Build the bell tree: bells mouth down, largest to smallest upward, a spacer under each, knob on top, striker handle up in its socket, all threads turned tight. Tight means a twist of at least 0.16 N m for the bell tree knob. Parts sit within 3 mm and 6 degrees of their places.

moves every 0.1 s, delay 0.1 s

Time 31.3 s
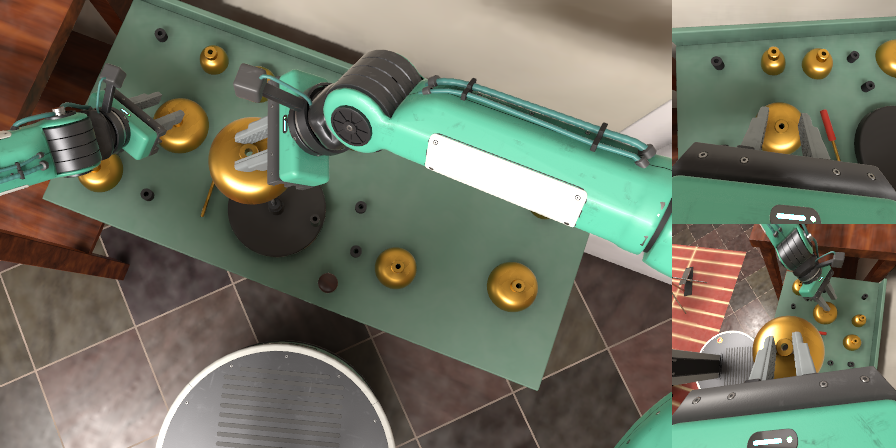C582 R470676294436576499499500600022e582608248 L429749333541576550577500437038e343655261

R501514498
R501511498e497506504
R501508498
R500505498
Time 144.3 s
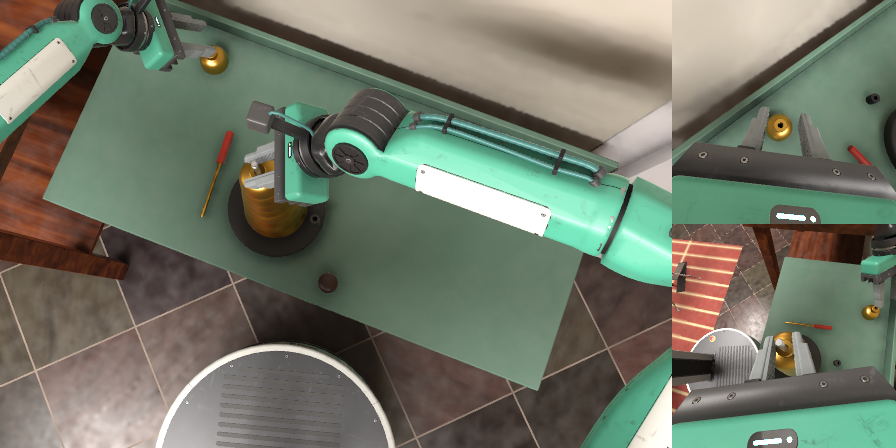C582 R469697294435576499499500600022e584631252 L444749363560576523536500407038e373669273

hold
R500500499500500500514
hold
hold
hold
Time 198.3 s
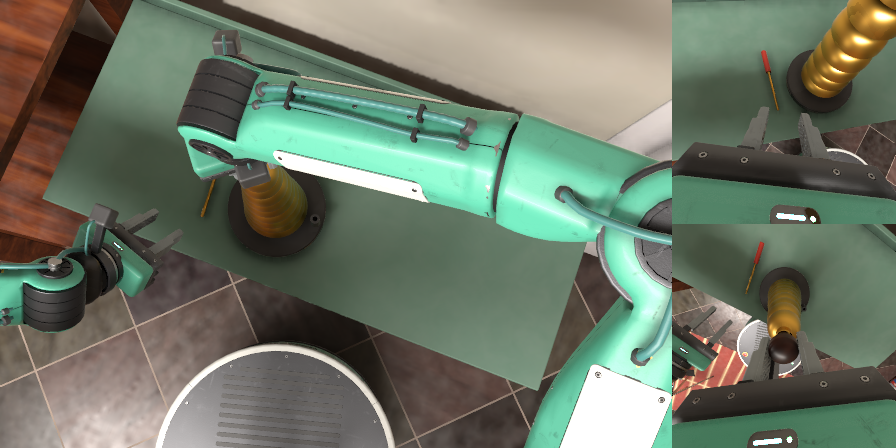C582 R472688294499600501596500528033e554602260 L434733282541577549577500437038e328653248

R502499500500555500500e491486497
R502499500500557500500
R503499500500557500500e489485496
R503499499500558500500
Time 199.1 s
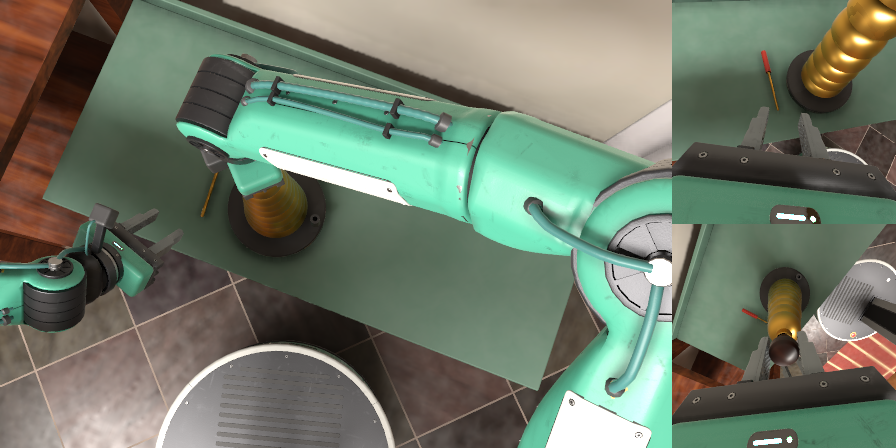C582 R472688294500600501530501405033e547589256 L434733282541577549577500437038e328653248

R501499498500534500500
R501499498501514500500
hold
R501499499500501500500
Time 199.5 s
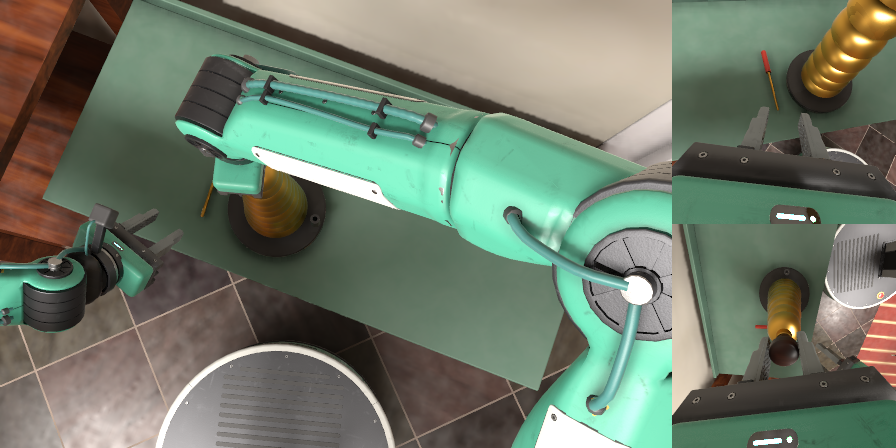C582 R472688294500600501491501400032e543585254 L434733282541577549577500437038e328653248

hold
hold
R501499499500501500511
hold
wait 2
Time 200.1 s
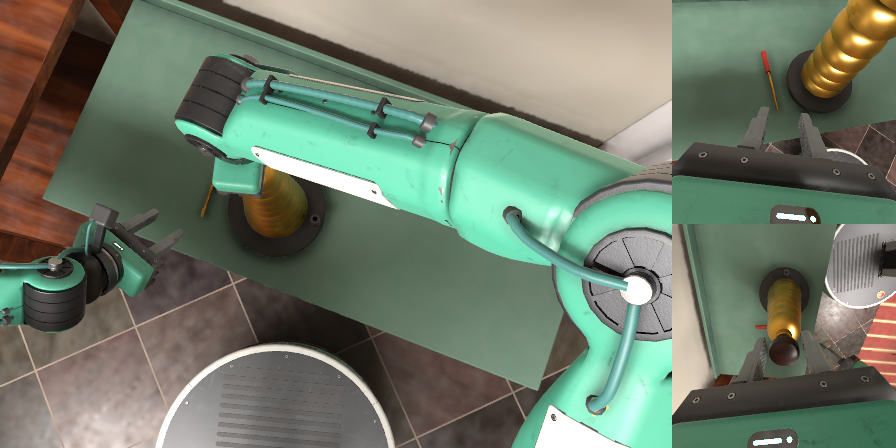C582 R472688294500600501490501400043e542585254 L434733282541577549577500437038e328653248

R501499498500496500500
R501499498500478500500
R501499499500458500500e512515507
R501499499500447500500
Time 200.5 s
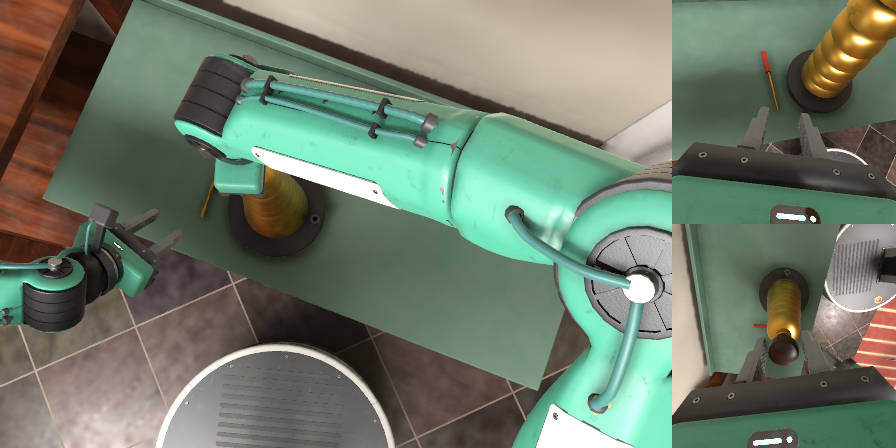C582 R472688294500600501503501400043e544586255 L434733282541577549577500437038e328653248

R502499499500444500500e513519507
R501500498500445500500
R501500499500444500500e511518506
R501499499500445500500
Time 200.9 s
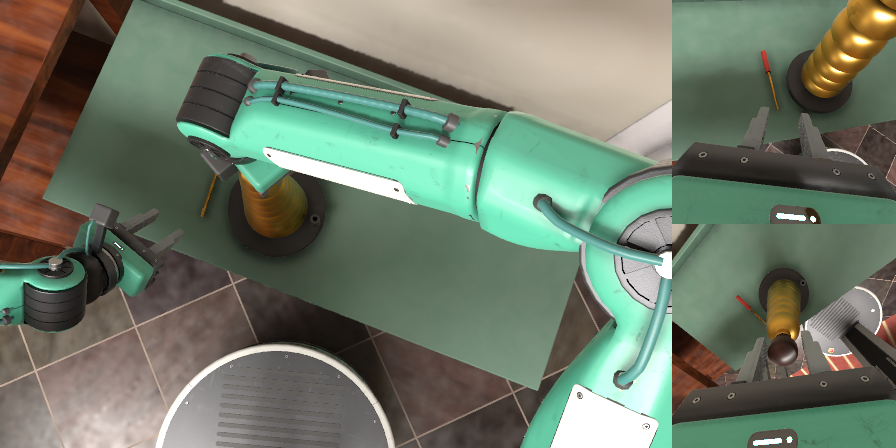C582 R472688294500600501572500431043e549593257 L434733282541577549577500437038e328653248

R501499499500445500500e508516505
R501499499500444500500
R501500499501448500500e506514504
R501500498500467500500
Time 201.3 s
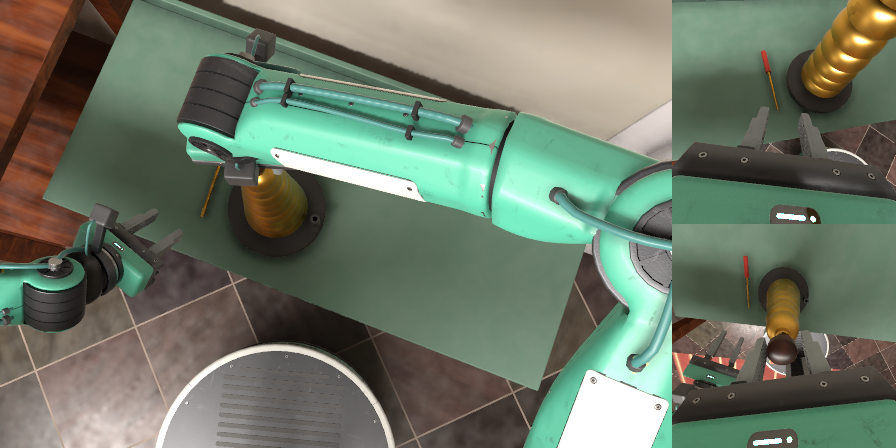C582 R472687294500600501600500505043e553600259 L434733282541577549577500437038e328653248

hold
hold
hold
R501499499500500500460
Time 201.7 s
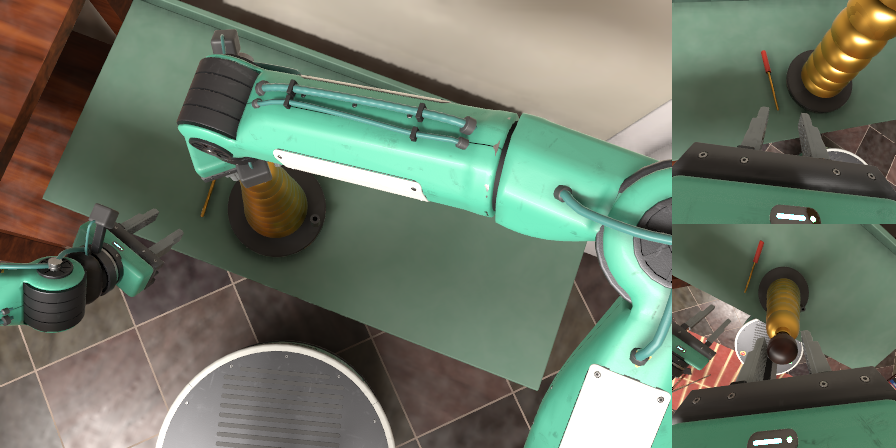C582 R472688294500600501594500533043e554602260 L434733282541577549577500437038e328653248

R501499499500500500460
R501499499500500500464
hold
R502499499501512500500
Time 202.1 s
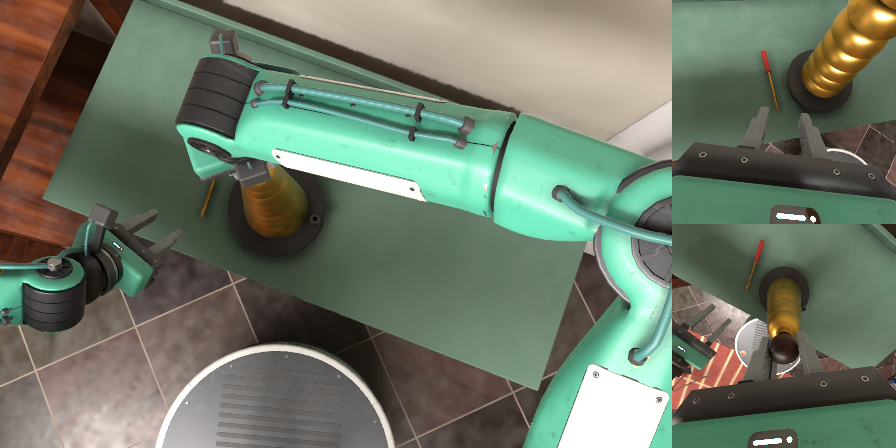C582 R472688294500600500594500533032e554602260 L434733282541577549577500437038e328653248

R502499499501534500500
R502499500500550500500e493488497
R502499500500557500500
R503499500500557500500e490484496
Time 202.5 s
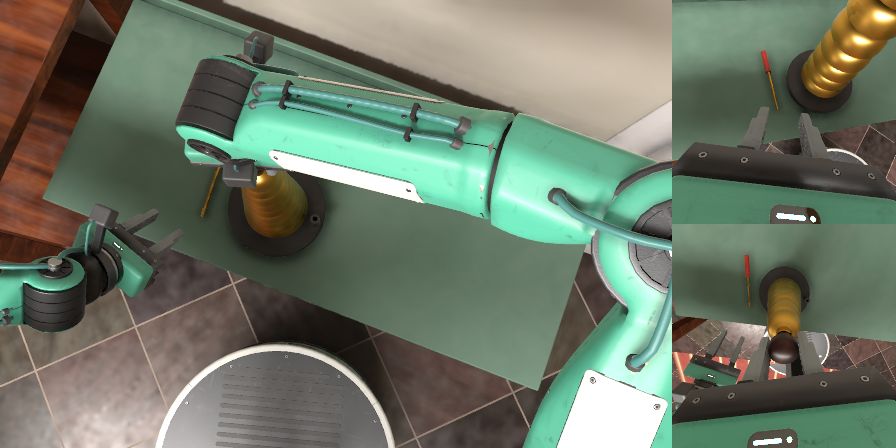C582 R472688294500600501599500485033e553599259 L434733282541577549577500437038e328653248

R503499499500558500500
R503499499500558500500e488484495
R502499498500557500500
R502499498500557500500e486483494
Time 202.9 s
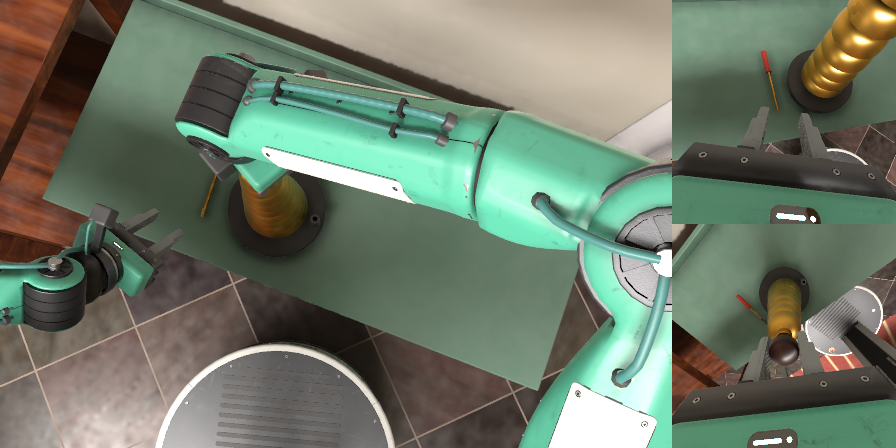C582 R472688294500600501557501418033e549592257 L434733282541577549577500437038e328653248

R502499498500557500500
R502499498500545500500
R501499498500524500500
hold
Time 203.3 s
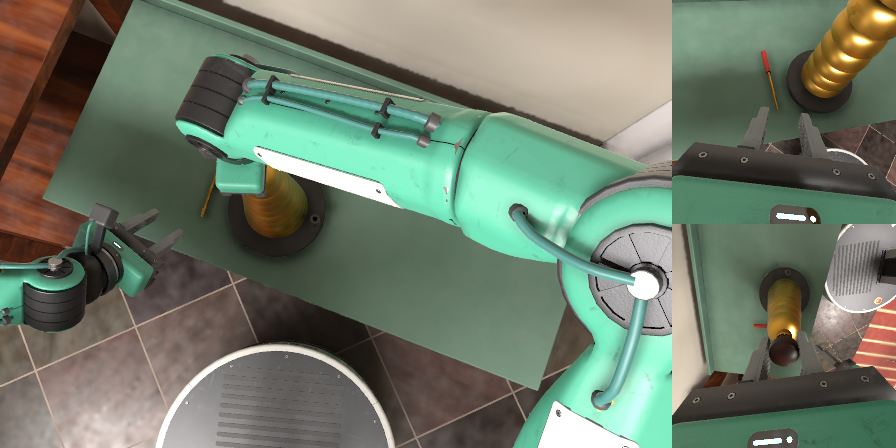C582 R472688294500600501493501400033e544586255 L434733282541577549577500437038e328653248

hold
R501499499500508500500e495497499
R501499499500513500500
R501499499500510500500
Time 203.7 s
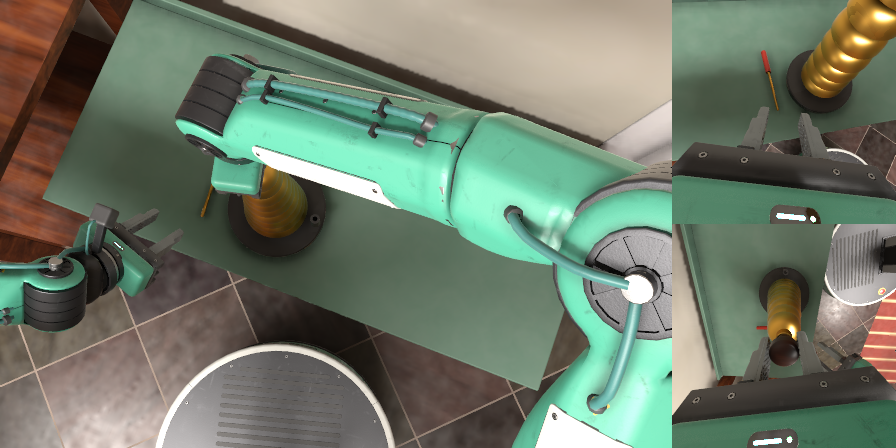C582 R472688294500600501484501401033e542585254 L434733282541577549577500437038e328653248

hold
hold
R501499499500502500528 L504501510499499501508
R501497499 L506503521497497503500
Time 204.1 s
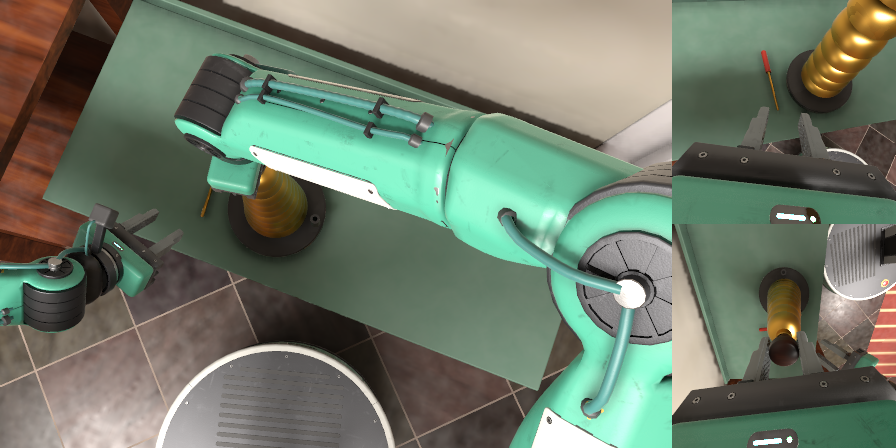C582 R472688294500600501479501402032e541584254 L434733282540577549577500437038e328653248

R501489499 L508506530492494506500
R502479499 L508508534488492508500e535482535
R507470499500500501500 L509507537486491510500
R514469499 L509506537485490510500
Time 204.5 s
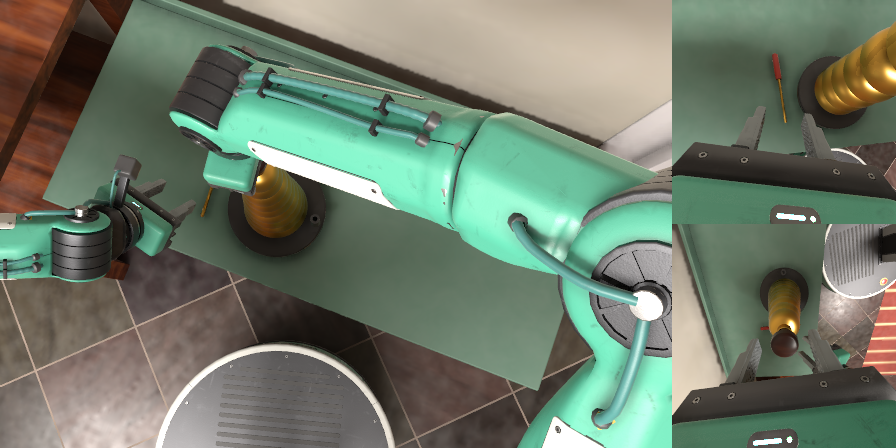C582 R473682294500600501478501402060e542582253 L437737296529586542583499444046e337649258

R528488501501500503500 L509506536485490509500
R540510503502500506500e541509493 L509507536485490508500
R548523504502500508500e548517494 L510510535485490508500
R549525505502500509500e550521492 L511514532484489508500
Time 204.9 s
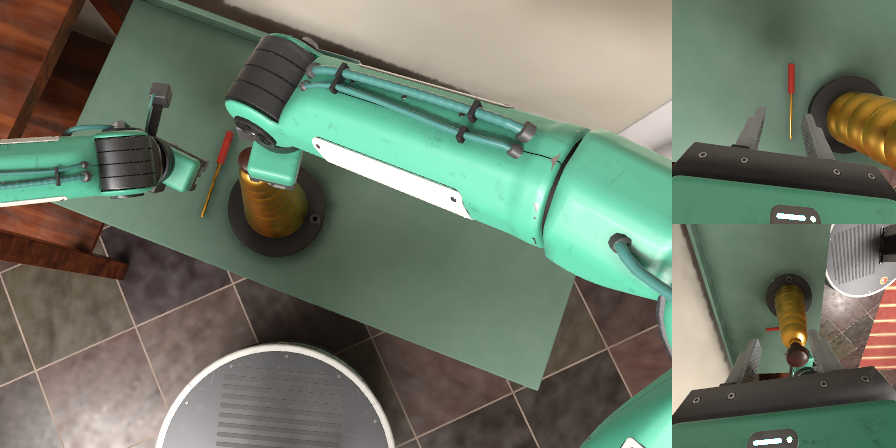C582 R485680295494600502478501402060e554581248 L441740311512596525590500456046e354643270

R548525504501500509500e550525491 L512522524484489507500
R547524504501500509500e548527489 L512530515485490505500
R545523503502500508500e550535487 L510532505489494503500
R541521503502500507500e549541486 L507529499494497502500
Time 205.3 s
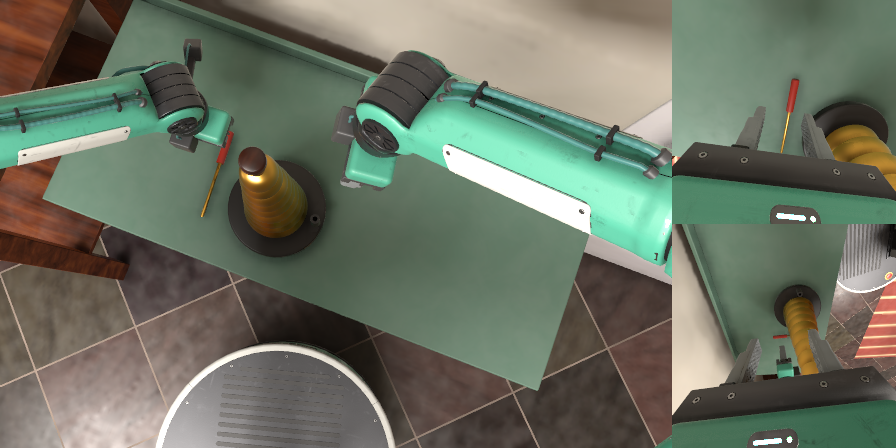C582 R505691298481598504478500402060e576590244 L446751321502600503595500470046e373649277

R533517502501500505500e539539489 L503518497
R523511501e526530492
R510505500 L499499499
R502501500
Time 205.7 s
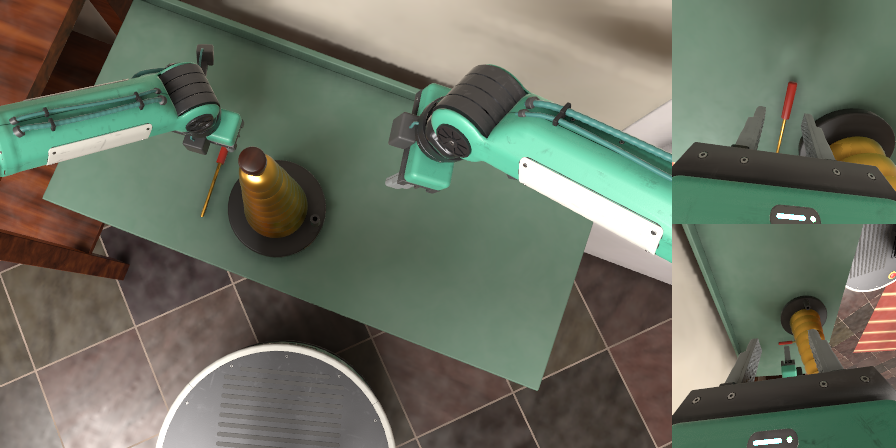C582 R518697299475597505478500402060e593604238 L447757321500600500596500471046e378654278

hold
R499499499
hold
hold
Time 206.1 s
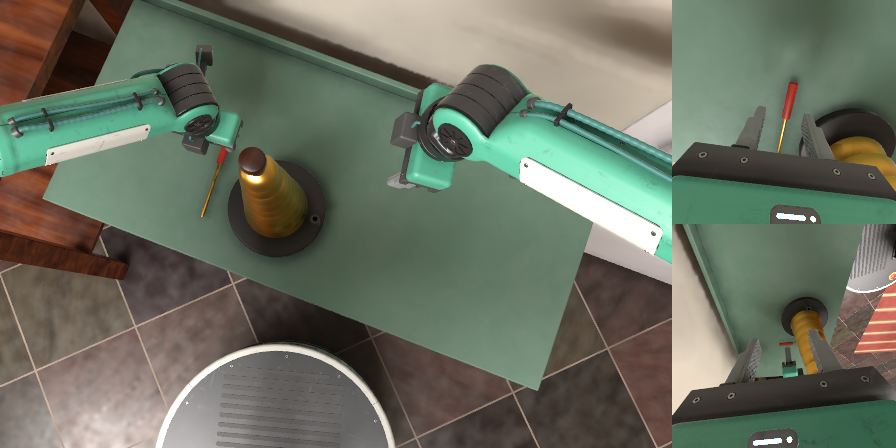C582 R518697299475597505478500402060e593605238 L447757321500600500596500471046e378654278

hold
R498499499
hold
hold
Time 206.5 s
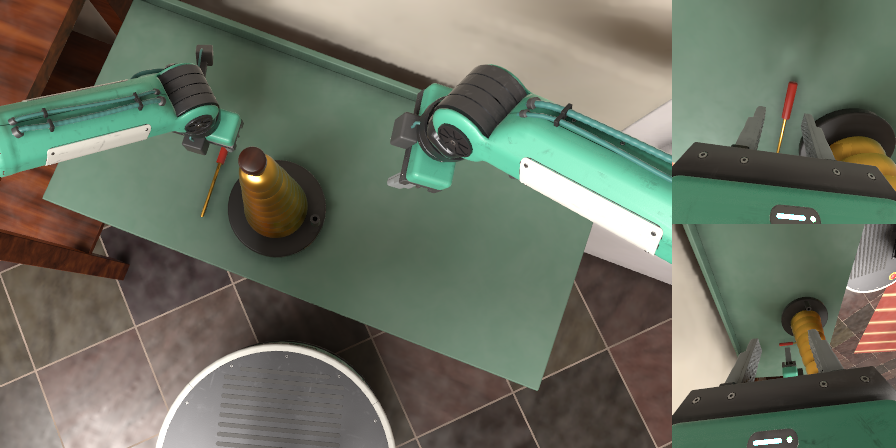C582 R518697299475597505478500402060e593605238 L447757321500600500596500471046e378654278

hold
L501509497500500500488
L503519496
R499499499 L504524495
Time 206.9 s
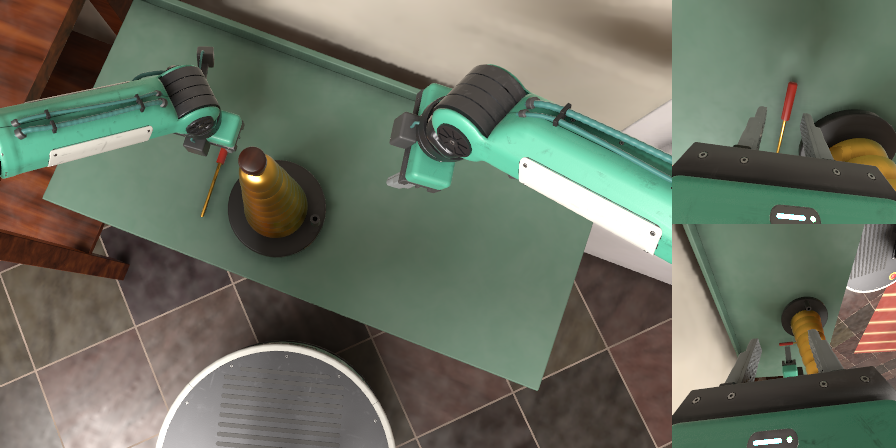C582 R518697299475597505478500402060e593605238 L448760320500600500596500471034e379655278

L503522497
L501518498e510512499
L500514498500501500500e510509500
L499507499
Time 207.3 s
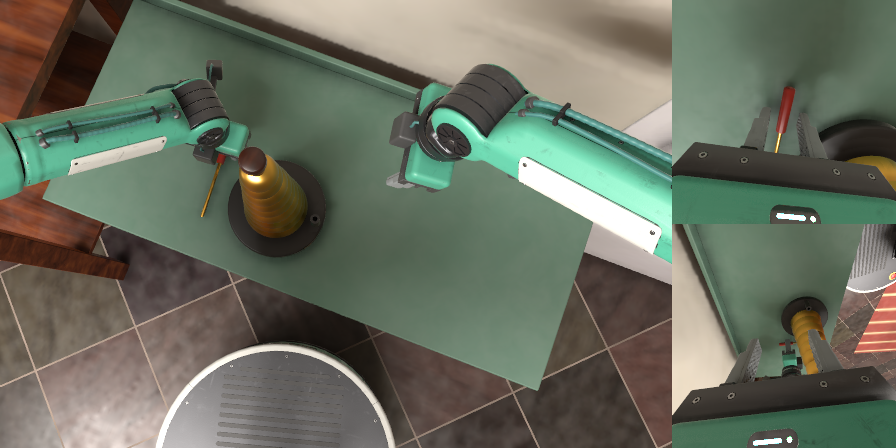C582 R518697299475597505478500402060e593605238 L449769319500600500596500471034e382662278

hold
hold
hold
L500499499500500500466
hold
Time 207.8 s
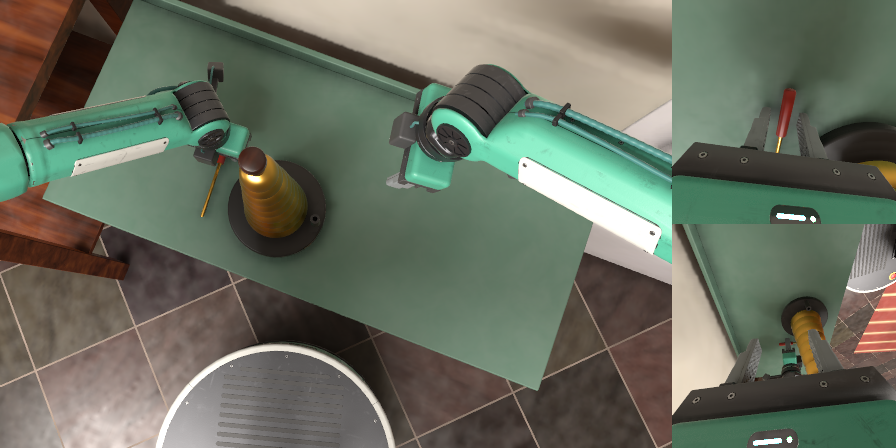C582 R518697299475597505478500402060e593605238 L449770319500600500596500471034e383662278

hold
hold
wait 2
L499494499
L499484499
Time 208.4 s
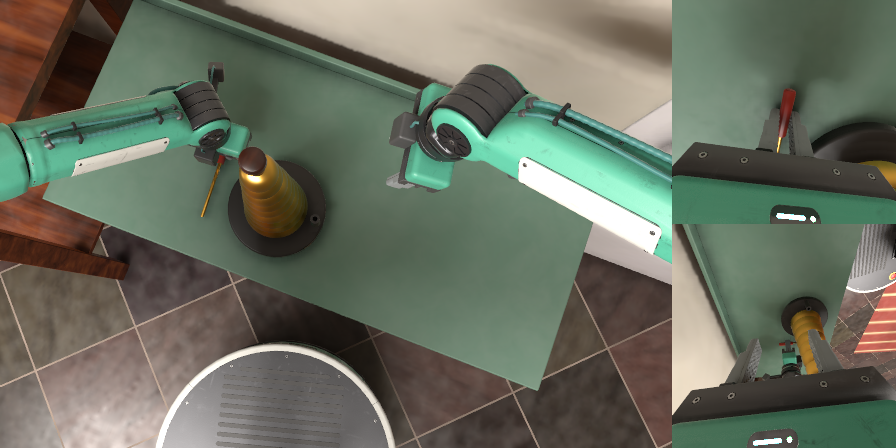C582 R518697299475597505478500402060e593605238 L449770319500600500596500471013e383662278

L499470496502499500500
L498458492505498499500
L497453485512497497500e472464499
L495452478520496495500
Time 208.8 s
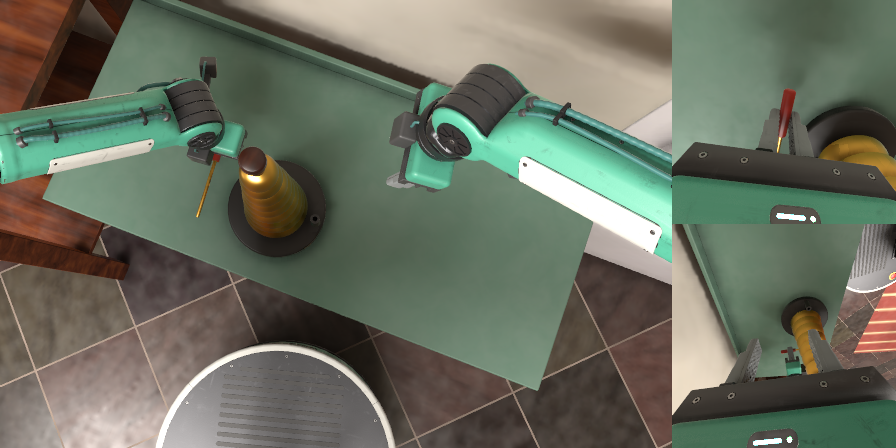C582 R518697299475597505478500402060e593605238 L448757317501600505596501473013e378655278

L494457469524495494500
L495461463526494493500
L498469458528493494500
L503478455528493495500
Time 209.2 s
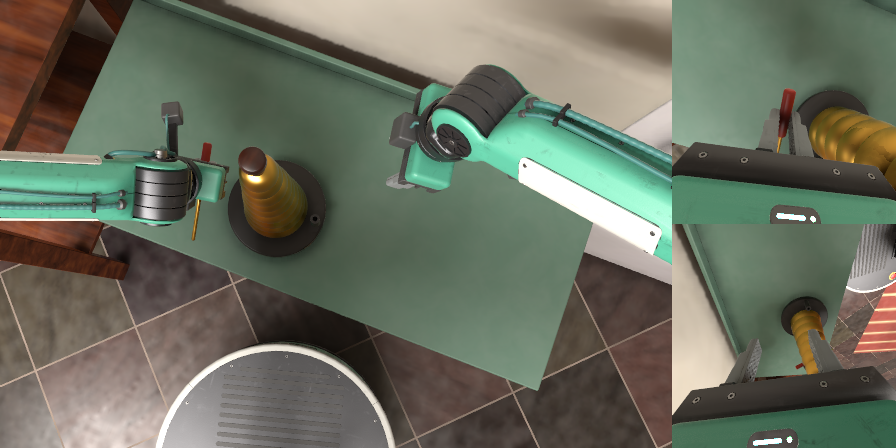C582 R517697299475597505478500402060e593605238 L446739304508591540598500480013e363643274

L511485452529493496500e513534502
L519491454529493496500e535544507
L529494458529494497500e556551509
L539495464529493498500e573555507
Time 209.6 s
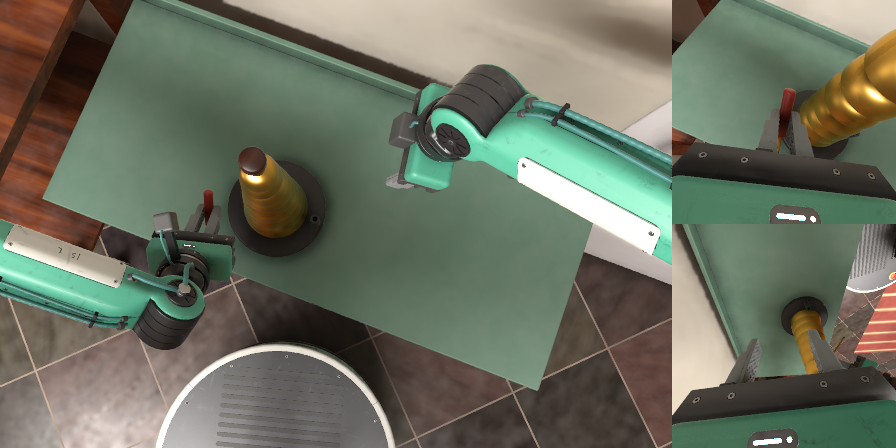C582 R517697299475597505478500402060e593605238 L451733285508567574599500490013e366655274

L539495474525494499500e571546502
L529496486518496499500e552529498
L520497494512497500500e535516498
L520498495509498499500e515531488
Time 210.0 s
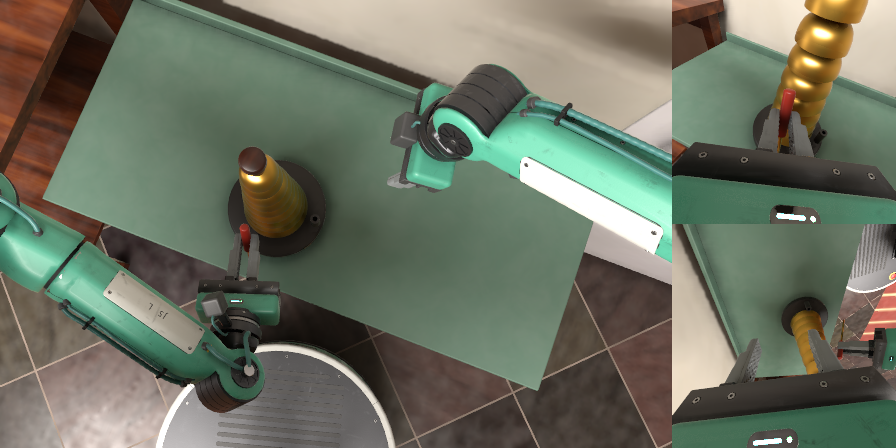C582 R518697299475597505478500402060e593605238 L465731277503541591600500497013e392673276

L519498496509498499500e491560469
L515498498510498500500e486561465
L518493502514497501500e502548468
L533484509521496501500e522542470
